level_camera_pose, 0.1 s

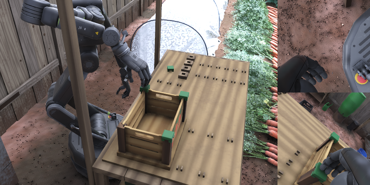R -7 621 974, 0 100 0, 95 0 -31, 45, tips 14 17 124, 22 77 126, 5 77 126, -12 76 121, -28 78 109. L -158 1260 1767, -65 76 -6, -76 -65 -6, 42, tips 15 -18 125, 21 -75 125, 4 -75 125, -12 -76 122, -27 -78 109. Base. Camera 1672, -1 57 82, 100 1 0
R498655493500600500595500469045t500500500i500500500m500500500r500500500l500500500 L461815692435576494424435494042t500500500i500500500m500500500r500500500l500500500 B500500500

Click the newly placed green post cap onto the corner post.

R498653494500600500595500469045i500499500m500500499 L461815692435576494424435495042t500500499
